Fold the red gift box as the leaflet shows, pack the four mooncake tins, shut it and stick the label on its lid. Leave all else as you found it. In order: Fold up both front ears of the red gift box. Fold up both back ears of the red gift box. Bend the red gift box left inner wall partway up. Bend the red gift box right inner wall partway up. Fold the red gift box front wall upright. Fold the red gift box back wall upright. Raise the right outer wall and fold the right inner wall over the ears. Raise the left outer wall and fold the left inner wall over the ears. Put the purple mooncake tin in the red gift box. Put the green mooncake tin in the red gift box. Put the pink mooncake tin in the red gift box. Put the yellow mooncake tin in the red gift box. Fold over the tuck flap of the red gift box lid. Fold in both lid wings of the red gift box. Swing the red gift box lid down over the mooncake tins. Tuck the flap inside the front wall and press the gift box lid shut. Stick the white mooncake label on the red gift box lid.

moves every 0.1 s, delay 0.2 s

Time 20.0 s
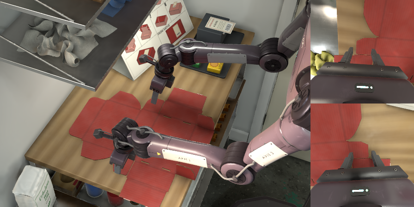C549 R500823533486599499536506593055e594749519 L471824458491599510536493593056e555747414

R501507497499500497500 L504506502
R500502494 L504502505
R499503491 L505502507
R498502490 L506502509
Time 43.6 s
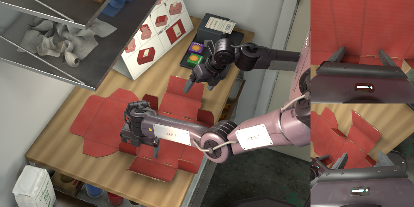C549 R539797519467594510592529527092e647755512 L487828475500600500594500467105e545738421

R513503483491528501500
R512509484491525500500
R510517487492521499500
R506528491494514497500
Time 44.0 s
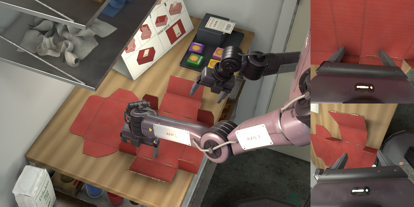C549 R545799512471595510594531483092e649753519 L487828475500600500594500467105e545738421

R502534495497506496500e498503480
R500527498499501497500e498502486
R500516500499500498500e498502492
R500507500e499501495
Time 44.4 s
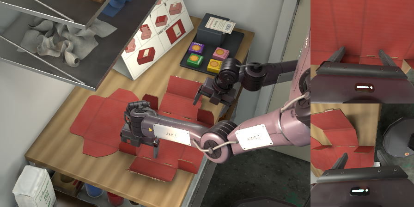C549 R547811509476597508592525469092e648754512 L487828475500600500594500467105e545738421

hold
hold
hold
R496507501500500499500 L505514498
R493514501499501498500 L504515498
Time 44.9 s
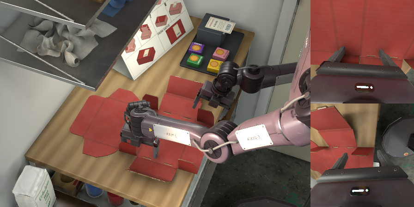C549 R547813509477597508592524469092e648754511 L487828475500600500594500467105e545738421

R492513501499501498500 L505516498
R492508502499500498500 L505517498
R492504503
R493501503 L505518497
